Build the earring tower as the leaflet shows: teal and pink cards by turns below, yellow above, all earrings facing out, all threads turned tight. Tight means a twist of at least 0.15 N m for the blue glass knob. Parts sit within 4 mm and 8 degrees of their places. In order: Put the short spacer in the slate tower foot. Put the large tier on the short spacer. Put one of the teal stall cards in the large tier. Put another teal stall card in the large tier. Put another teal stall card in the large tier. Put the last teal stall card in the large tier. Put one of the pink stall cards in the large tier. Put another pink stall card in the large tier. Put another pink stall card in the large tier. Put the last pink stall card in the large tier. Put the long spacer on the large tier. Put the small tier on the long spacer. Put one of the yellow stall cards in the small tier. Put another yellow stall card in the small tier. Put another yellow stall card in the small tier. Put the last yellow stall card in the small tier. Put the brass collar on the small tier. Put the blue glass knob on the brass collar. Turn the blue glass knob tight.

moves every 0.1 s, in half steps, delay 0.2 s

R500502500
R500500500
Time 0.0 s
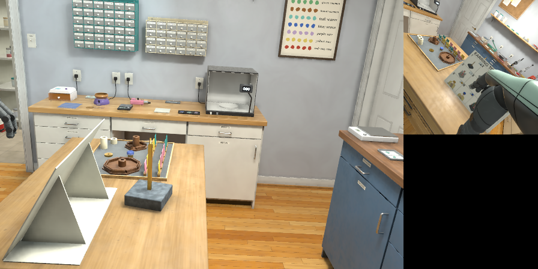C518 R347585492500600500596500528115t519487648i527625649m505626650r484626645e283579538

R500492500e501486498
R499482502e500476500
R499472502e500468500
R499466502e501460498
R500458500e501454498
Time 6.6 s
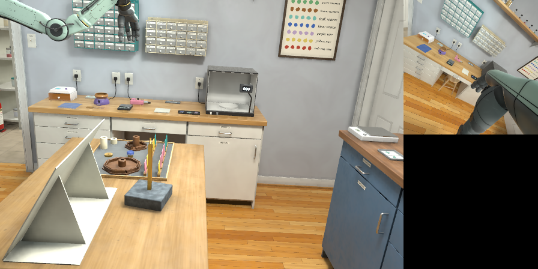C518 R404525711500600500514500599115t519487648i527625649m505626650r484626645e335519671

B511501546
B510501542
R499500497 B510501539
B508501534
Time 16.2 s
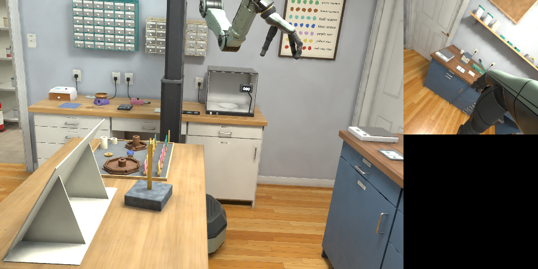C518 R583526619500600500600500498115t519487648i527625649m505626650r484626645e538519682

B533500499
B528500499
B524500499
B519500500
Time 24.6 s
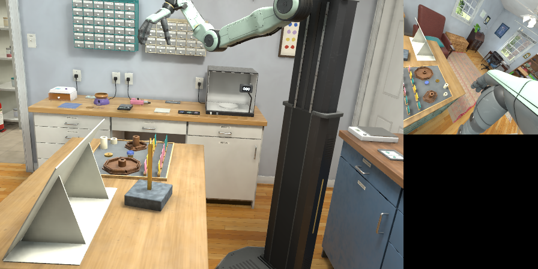C518 R447526697500600500413500451115t519487648i527625649m505626650r484626645e520519667

B505499446
B505499451
B504499456
B503499462
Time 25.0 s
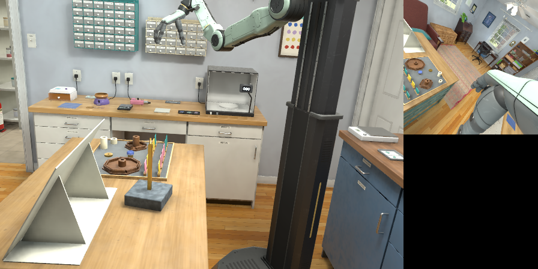C518 R463526723500600500405500468115t519487648i527625649m505626650r484626645e529519680

B502499468
R499498497 B502499475
B501499483
R498500496 B500499491
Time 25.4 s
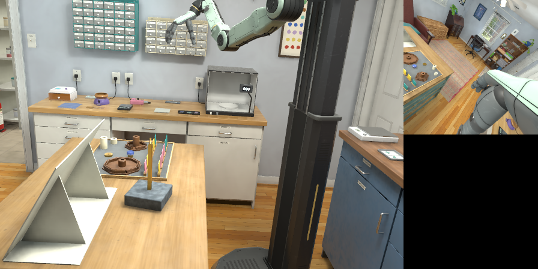C518 R476526738500600500402500479115t519487648i527625649m505626650r484626645e536519687

hold
hold
hold
Rm500499500 B500500500
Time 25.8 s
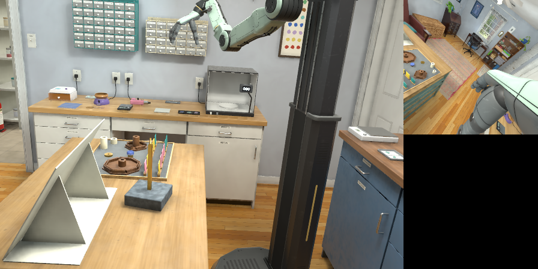C518 R479526741500600500402500482115t519487648i527625649m505626650r484626645e538519689

Ri498500500m500482500r500490501
Ri495500500m500452485r500456495
Ri493500499m502436458r502427464
Rm503451445r503440441
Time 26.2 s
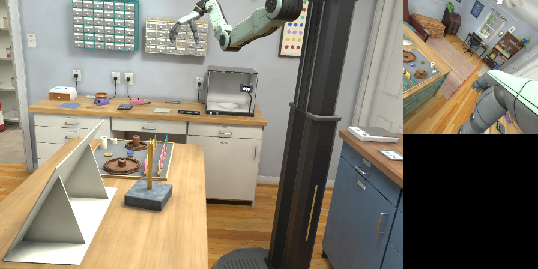C518 R479525741500600500402500482115t519487648i527625649m505620650r484624646e538519689

Rm502478459r503472448
Rr501495474
Rm500499494r500500490
Rr500500494
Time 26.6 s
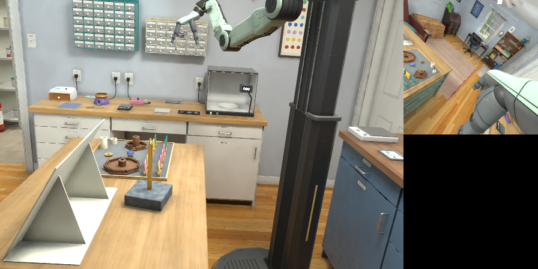C518 R479525741500600500402500482083t519487647i520625648m508553595r486548591e538519689

hold
hold
hold
hold
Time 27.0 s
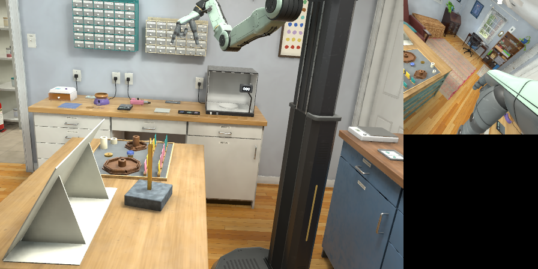C518 R479525741500600500402500482083t520487647i520625648m508553590r487548580e538519689

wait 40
R489516485497506501500t500501501i500492502
R473534469496512499500t500505501i500489502
R455556449492518497500t500508501i500487501
R440572432489524498500t500510501i500489500
